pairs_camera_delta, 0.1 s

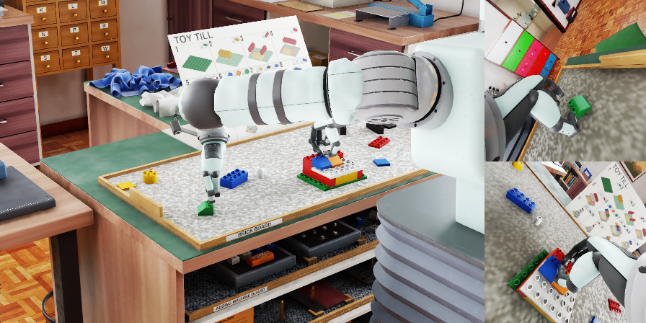R 180 -12 1806, -3 93 36, -64 -30 71, 0, tips 16 28 91, 16 45 92, 6 37 56. L -65 77 1642, 0 93 37, -12 -37 92, 24, tips 14 -14 90, 13 -65 91, 5 -36 62. Camera 723, 1 -93 -37

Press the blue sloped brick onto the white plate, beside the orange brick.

R: position x=+0 y=+0 z=+0 grip=-1 thumb thumb_x=+0 thumb_y=+3 thumb_z=-1 index index_x=+0 index_y=-2 index_z=-1 middle middle_x=+0 middle_y=+0 middle_z=+1 | L: position x=+0 y=+0 z=+0 grip=+1 thumb thumb_x=-1 thumb_y=+0 thumb_z=+0 index index_x=+0 index_y=+0 index_z=+0 middle middle_x=+0 middle_y=+0 middle_z=+0
